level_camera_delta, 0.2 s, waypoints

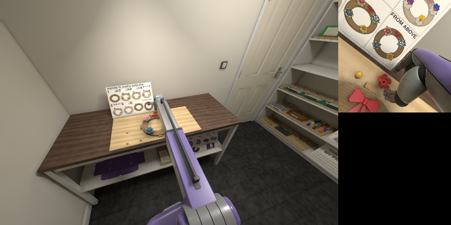R -132 678 889, 0 100 0, -31 0 95, 20, tips 15 20 122, 16 74 123, 7 37 86, -9 31 78, -18 32 70. Base. Camera 735, 0 62 78, 100 0 0

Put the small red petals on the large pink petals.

R499514500500499500500t500500500i500499500m500500499r500500500l500500501 B500500500
